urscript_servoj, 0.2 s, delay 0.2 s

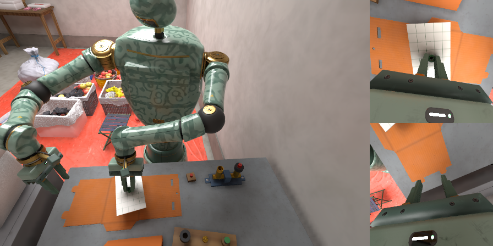R joints 70 47 -61 89 -132 103 -88, 541 -258 126, 9 24 -97, 99 2 10, 48. L joints 90 2 -103 84 -143 93 68, 501 -38 76, 33 5 -94, 13 -99 -1, 16. Torso joints 347. Base. Camera 803 164 709, -74 -3 -67, -10 99 6
servoj([1.2231, 0.8251, -1.0707, 1.5564, -2.3108, 1.8010, -1.5342]) # right
rq_move(145) # right
servoj([1.5699, 0.0392, -1.7990, 1.4707, -2.4982, 1.6226, 1.1787]) # left
rq_move(218) # left
set_torso([0.347])
set_base([0.000, 0.000, 0.0000])

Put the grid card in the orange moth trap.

servoj([1.2922, 0.5778, -1.2741, 1.1458, -2.4139, 1.7580, -1.7620]) # right
servoj([1.4832, -0.0237, -1.8267, 1.3623, -2.5108, 1.4795, 1.0569]) # left
rq_move(255) # left
set_base([0.000, 0.000, -0.0003])
